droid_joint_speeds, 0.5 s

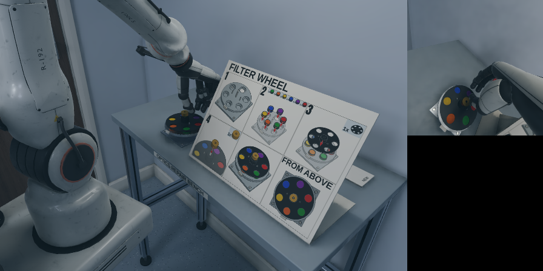R joints -3 -4 133 -21 17 17, 554 29 945, 0 0 -100, 100 -7 0, 19, tips 25 59 170, 33 99 178, 9 99 178, -14 57 94, -30 56 84. Torso joints 488. Base. Camera -191 -490 1408, 71 46 -53, 55 -84 0

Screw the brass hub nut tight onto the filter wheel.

[-0.04, -0.02, 0.02, -0.09, 0.01, 0.12, 0.54, -0.005, -0.052, 0.004, 0.000, 0.000, 0.000, 0.000, 0.000, 0.000, 0.000, 0.000, 0.000, 0.000, 0.000, 0.000, 0.000, 0.000, 0.000, 0.000]
